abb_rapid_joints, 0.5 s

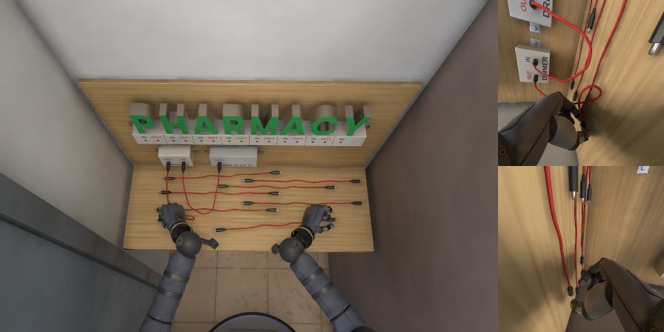R joints 13 13 -39 91 -46 -81 18, 533 -237 28, 12 -81 -57, 99 11 6, 17, tips 15 24 125, 16 69 125, 6 44 74, -10 40 66, -21 39 59. L joints 5 13 -18 99 -31 -71 9, 523 301 16, 4 63 -78, -100 3 -2, 5, tips 15 -33 124, 15 -62 125, 6 -44 74, -10 -40 66, -22 -39 60. Torso joints 802. Base. Camera 190 21 1287, 39 1 -92, 2 -100 0
T_ROB_R: MoveAbsJ [12.9,13.0,-39.1,90.9,-46.0,-80.5,18.0], vmax, fine, tool0;
T_ROB_R: g_MoveTo 17.2;
T_ROB_R: Set_thumb [14.6,24.1,124.5];
T_ROB_R: Set_index [15.6,69.3,125.4];
T_ROB_R: Set_middle [6.0,43.5,74.4];
T_ROB_R: Set_ring [-9.6,40.1,65.9];
T_ROB_R: Set_little [-21.1,39.5,59.2];
T_ROB_L: MoveAbsJ [5.3,12.8,-17.9,98.8,-31.1,-71.1,8.9], vmax, fine, tool0;
T_ROB_L: g_MoveTo 4.7;
T_ROB_L: Set_thumb [15.0,-33.0,124.1];
T_ROB_L: Set_index [15.4,-61.6,125.3];
T_ROB_L: Set_middle [5.8,-43.9,74.4];
T_ROB_L: Set_ring [-10.0,-39.9,66.0];
T_ROB_L: Set_little [-21.7,-38.5,59.8];
Set_torso [801.8];
Set_base [0.0,0.0,0.0];

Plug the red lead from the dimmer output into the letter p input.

T_ROB_R: Set_thumb [14.6,24.3,124.5];
T_ROB_R: Set_index [15.4,70.2,125.6];
T_ROB_R: Set_middle [5.9,43.5,74.4];
T_ROB_R: Set_ring [-9.6,40.2,65.2];
T_ROB_R: Set_little [-20.9,39.5,59.2];
T_ROB_L: g_MoveTo 0.4;
T_ROB_L: Set_thumb [16.0,-42.5,121.5];
T_ROB_L: Set_index [17.0,-50.3,122.8];
T_ROB_L: Set_middle [5.8,-43.9,72.4];
T_ROB_L: Set_ring [-10.0,-40.9,64.0];
T_ROB_L: Set_little [-20.7,-39.5,57.8];
